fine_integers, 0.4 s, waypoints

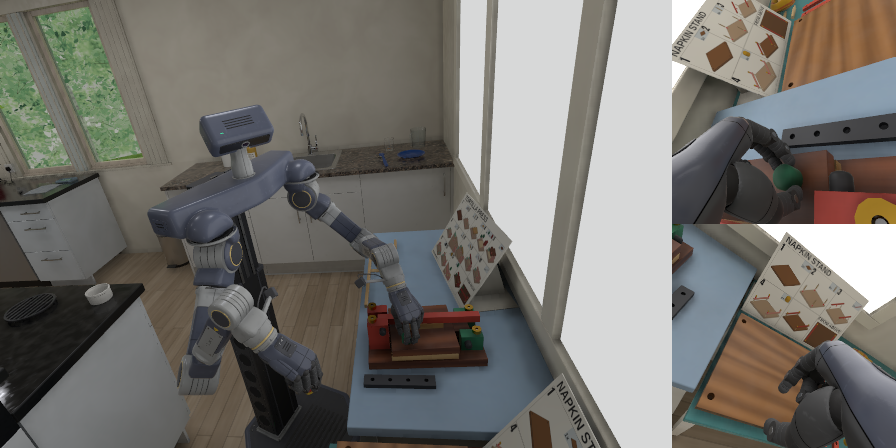R 414 -360 242, 0 0 -100, 99 17 0, 18, tips 15 24 125, 16 69 125, 7 44 74, -10 40 66, -22 39 59. L 504 3 95, -1 -1 -100, -78 63 0, 23, tips 18 -32 123, 24 -68 125, 6 -71 125, -10 -40 61, -21 -40 55. Base. Camera 820 -788 887, -48 76 -43, 87 47 -13
41426,-35971,24191,20210,24048,-37,1782,1498,2362,12481,1558,6913,12542,656,4375,7379,-985,4001,6572,-2160,3910,5902,50378,288,9457,13554,-28247,50,2310,1759,-3150,12347,2390,-6822,12536,588,-7098,12543,-981,-3970,6139,-2147,-3987,5536,0,0,0

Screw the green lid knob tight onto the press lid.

41406,-35977,24201,20201,24036,-39,1768,1518,2285,12478,1553,6898,12538,653,4389,7386,-990,3995,6571,-2139,3911,5904,50364,391,9467,18977,-25051,-23,2022,1517,-3439,12500,2420,-6816,12535,668,-7016,12541,-986,-3990,6613,-2067,-3926,5933,3,8,6
